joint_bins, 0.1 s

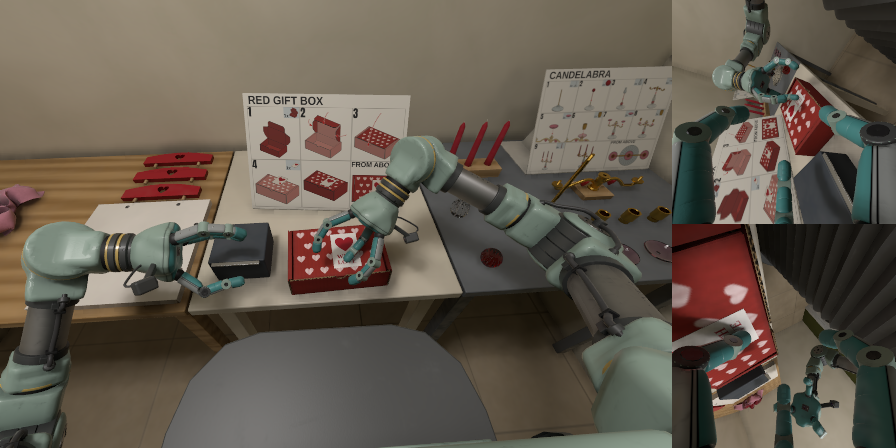R joints 62 33 -62 100 -101 100 71, 400 -32 111, -42 60 -68, -60 39 70, 87, tips 0 -50 146, 45 26 147, -45 26 147. L joints 12 36 5 123 -103 94 162, 389 153 173, 16 -95 -27, -81 3 -59, 88, tips 0 52 146, 45 -26 146, -45 -26 146. Torso joints 290. Base. Camera 103 -4 562, 66 -4 -75, -6 -100 0

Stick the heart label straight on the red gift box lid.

131 126 127 121 129 130 124 163 128 127 128 128 128 128 128 128 128 128 128 128 128 128 128 128 159 128 128 128 128 128 128 128 128 128 128 128 128 128
